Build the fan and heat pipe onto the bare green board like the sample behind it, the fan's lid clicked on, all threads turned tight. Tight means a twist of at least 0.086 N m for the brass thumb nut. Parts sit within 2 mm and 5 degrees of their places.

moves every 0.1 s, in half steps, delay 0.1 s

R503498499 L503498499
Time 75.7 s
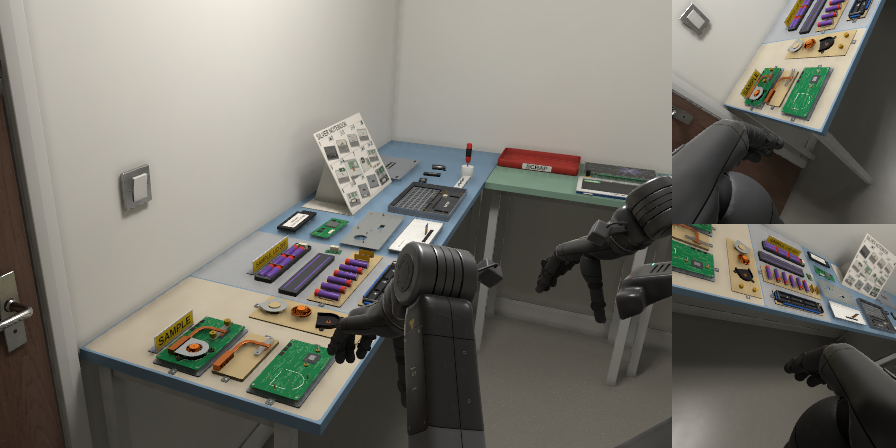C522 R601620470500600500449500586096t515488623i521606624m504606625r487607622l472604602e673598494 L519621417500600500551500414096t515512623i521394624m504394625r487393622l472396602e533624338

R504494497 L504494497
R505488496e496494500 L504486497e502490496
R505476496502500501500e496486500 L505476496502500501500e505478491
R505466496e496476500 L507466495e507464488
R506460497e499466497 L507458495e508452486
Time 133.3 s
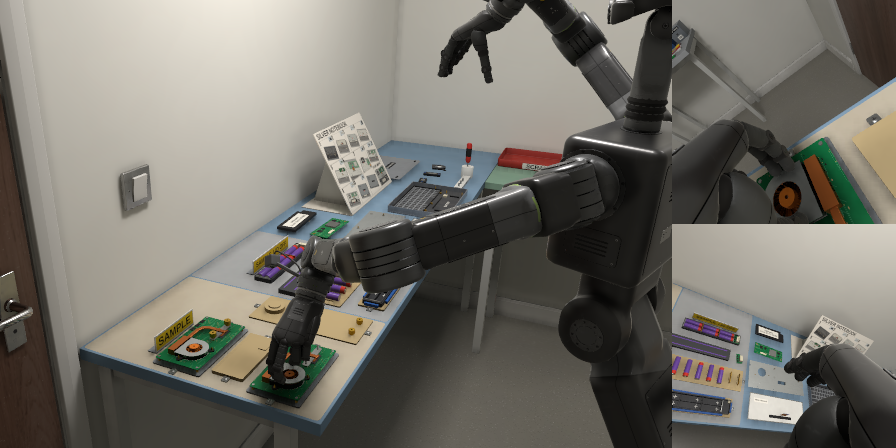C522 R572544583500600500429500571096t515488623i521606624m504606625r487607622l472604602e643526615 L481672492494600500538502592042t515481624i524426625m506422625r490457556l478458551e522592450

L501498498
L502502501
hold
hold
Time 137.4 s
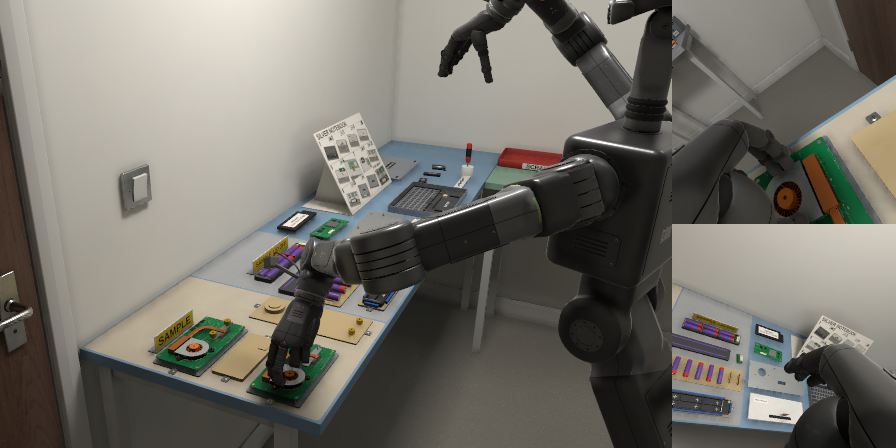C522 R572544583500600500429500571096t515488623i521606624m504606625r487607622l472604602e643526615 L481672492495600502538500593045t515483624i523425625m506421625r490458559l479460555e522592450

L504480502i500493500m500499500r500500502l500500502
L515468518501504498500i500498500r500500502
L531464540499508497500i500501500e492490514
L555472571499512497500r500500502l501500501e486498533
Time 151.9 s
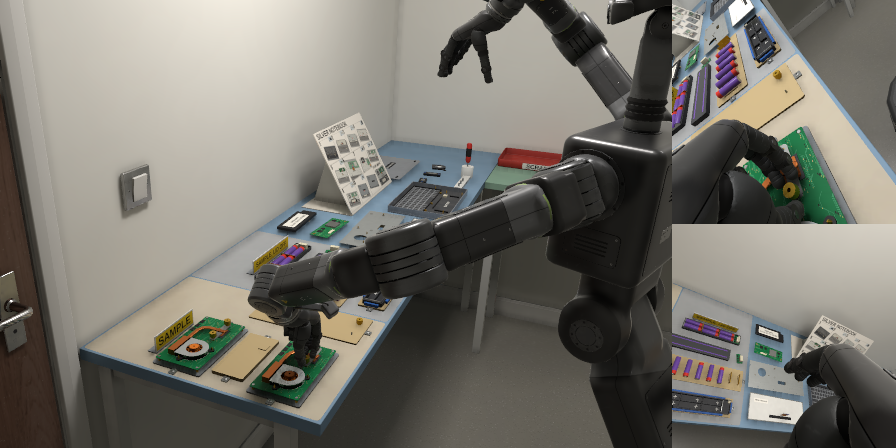C522 R572544583500600500429500571096t515488623i521606624m504606625r487607622l472604602e643526615 L490672502501600499484499401018t515470624i524437625m506436625r490459564l478460558e531584433

L506498501501430503500r500501501l500500501
L504498500500436500500r500501501
L504498502500442500500l500501501
L503496504500450500500
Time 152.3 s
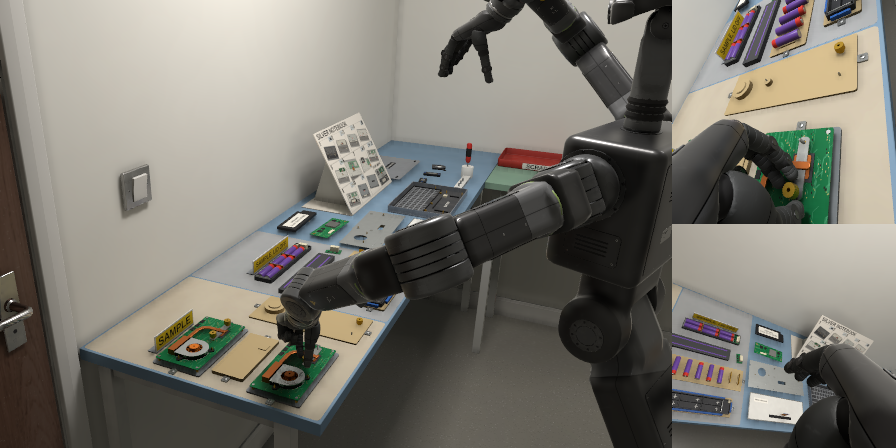C522 R572544583500600500429500571096t515488623i521606624m504606625r487607622l472604602e643526615 L490672502501600499529499404018t515470624i524437625m506436625r490460566l478460559e535581428

L504498505500454500500
L504498502500454500500
L502498501500454500500
L502498501500450500500
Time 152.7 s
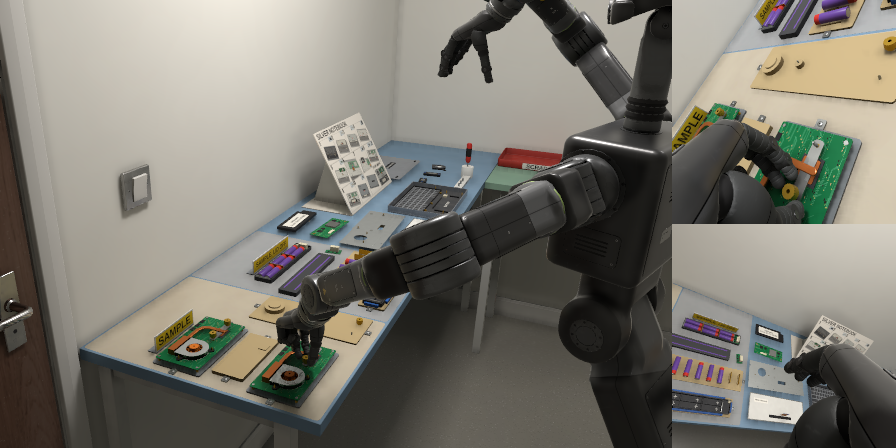C522 R572544583500600500429500571096t515488623i521606624m504606625r487607622l472604602e643526615 L490672503501600500556499417018t515470624i524437625m506436625r490460566l479461560e536581427

L501498503499446502500
L501498503499440502500
L501496503499438502500
L499496502500424500500
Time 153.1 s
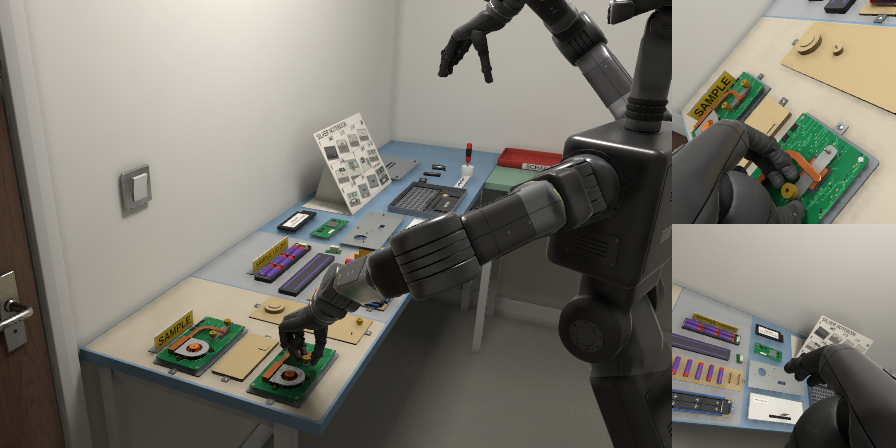C522 R572544583500600500429500571096t515488623i521606624m504606625r487607622l472604602e643526615 L491672503501600499581499442018t515470624i524437625m506436625r490460566l479461560e535581428

L500496504500404500500e469522540
L500498504499384502500
L500496504499372502500
L501498503497370501500e451536589
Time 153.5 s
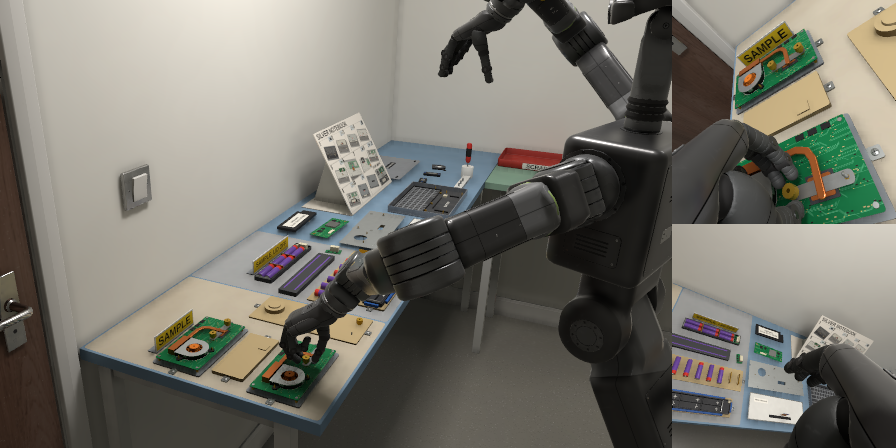C522 R572544583500600500429500571096t515488623i521606624m504606625r487607622l472604602e643526615 L490672503501600500600499502018t515470624i524437625m506436625r490460566l479461560e528587437

L502498501498370499500
L499498502498372499500
L502500501498370499500
L502500501498372499500
